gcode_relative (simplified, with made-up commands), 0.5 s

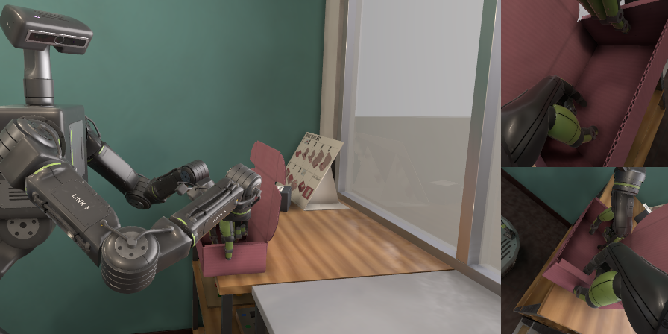R 456 -127 59, 1 -1 -100, -1 100 -1, 4, tips 16 33 125, 16 60 125, 7 44 66, -10 42 59, -21 41 53. L 473 39 18, 1 0 -100, -82 57 -1, 23, tips 15 -20 125, 15 -73 126, 6 -43 74, -10 -40 66, -21 -39 59. Base. Camera 303 -1099 444, 20 96 -17, 98 -20 2

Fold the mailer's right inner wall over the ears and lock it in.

T1 G91 G1 X0.5 Y0.1 Z-0.3 A0.0 B0.0 C0.0 S5.3
T1 M100 (thumb) -0.7 -2.8 0.8
T1 M100 (index) -1.1 1.1 1.0
T1 M100 (middle) 0.1 -0.5 4.7
T1 M100 (ring) 0.1 -0.5 2.8
T1 M100 (little) -0.6 -0.4 2.7
T2 G91 G1 X0.0 Y-0.6 Z14.8 A0.0 B0.0 C0.0 S10.6
T2 M100 (thumb) 0.1 -15.2 -2.7
T2 M100 (index) 1.1 12.5 -2.1
T2 M100 (middle) 0.1 0.0 -1.3
T2 M100 (little) -0.2 -0.1 -1.0
